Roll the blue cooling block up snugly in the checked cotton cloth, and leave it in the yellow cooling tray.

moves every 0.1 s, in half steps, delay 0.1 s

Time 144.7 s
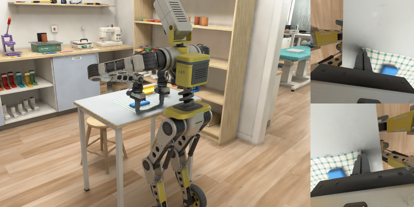C521 R516660677500600500565500424002e549575734 L476660642500600500435500576002e422587598

hold
hold
hold
R494492508 L492490509
R485480520 L482478521
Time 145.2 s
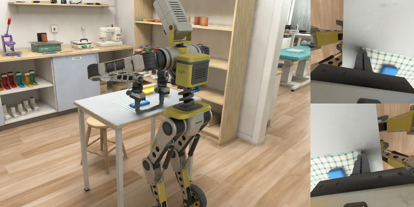C521 R515660678500600500565500424002e549575734 L476659642500600500435500576002e421586598

R473466532 L470464533e493466506
R464458541 L464454543
R458458547 L458454551
R456466551 L454464556
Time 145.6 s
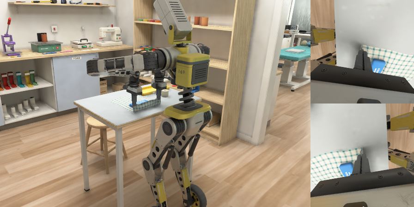C521 R510652685500600500565500424002e552570735 L469652650500600500435500576002e420581599

R454482554 L450480559
R452496555 L450496559
R454514554 L451514557
R456526551 L453530553502500501500
